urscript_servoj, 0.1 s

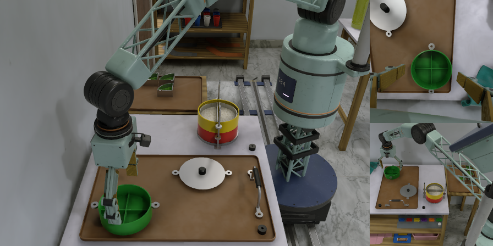R joints -24 63 58 0 59 -126, 967 413 83, 0 0 -100, 51 86 0, 168. Torso joints 149. Base. Camera 1088 1148 867, -31 -75 -59, -92 38 0
servoj([-0.4153, 1.1054, 1.0156, 0.0011, 1.0246, -2.1916])
rq_move(11)
set_torso([0.149])
set_base([0.000, 0.000, 0.0000])

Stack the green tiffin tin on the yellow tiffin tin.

servoj([-0.4144, 1.1186, 1.0115, 0.0014, 1.0157, -2.1928])
